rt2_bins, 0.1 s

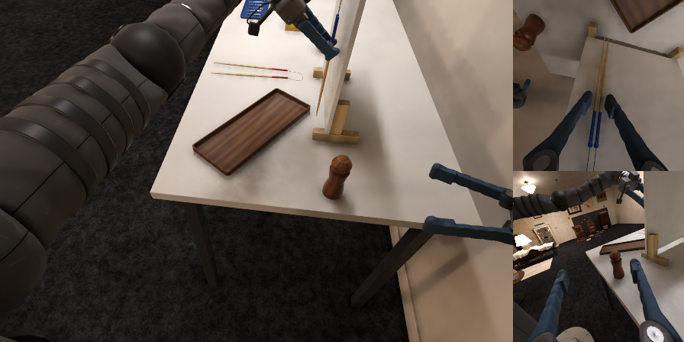R 520 -135 167, 5 99 -15, 99 -7 -10, 124. L 793 142 246, 25 -67 -69, 93 36 0, 27. Camera 121 40 595, 59 24 -77, 40 -92 1

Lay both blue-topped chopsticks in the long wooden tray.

0 128 128 128 128 128 128 0 128 128 128 128 128 128 250
